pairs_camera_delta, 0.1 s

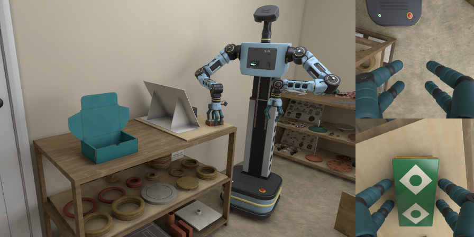R 246 18 1817, -3 96 29, 43 27 -86, 67, tips 19 -41 131, 19 42 131, -19 42 131, -19 -42 131. L 607 -2 1728, -3 96 28, 84 17 -51, 34, tips 18 25 131, 19 -25 131, -19 -24 131, -19 24 131. Base. Camera 565, 2 -96 -28

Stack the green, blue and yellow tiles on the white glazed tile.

R: position x=+0 y=+9 z=+3 grip=-1 thumb thumb_x=+0 thumb_y=+0 thumb_z=+0 index index_x=+0 index_y=+0 index_z=+0 middle middle_x=+0 middle_y=+0 middle_z=+0 ring ring_x=+0 ring_y=+0 ring_z=+0 | L: grip=+1 thumb thumb_x=+0 thumb_y=+1 thumb_z=+0 index index_x=+0 index_y=+0 index_z=+0 middle middle_x=+0 middle_y=+1 middle_z=+0 ring ring_x=+0 ring_y=+0 ring_z=+0 | base forward=+0 left=+0 turn_left=+0.0
